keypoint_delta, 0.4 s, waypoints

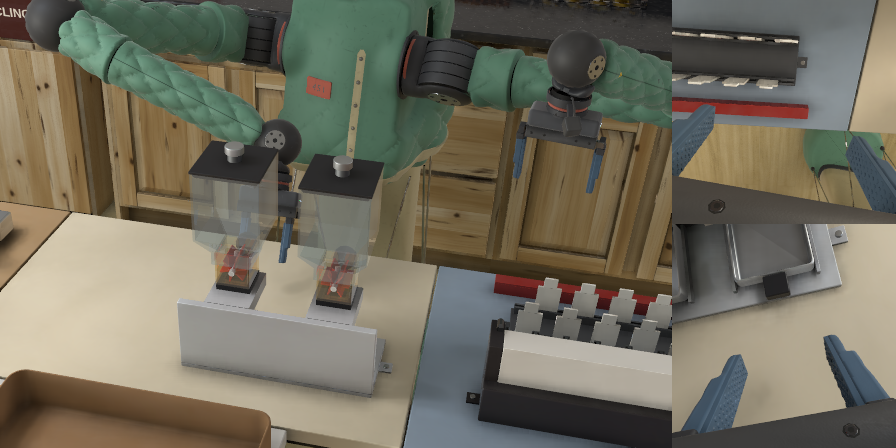R -102 919 1374, -11 85 -52, -98 0 20, 65. L 389 699 1301, 0 100 0, -93 0 36, 110. Camera 1012, 2 53 85, 100 -4 0

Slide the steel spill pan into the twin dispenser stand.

R504477518499501501499501501 L500500499
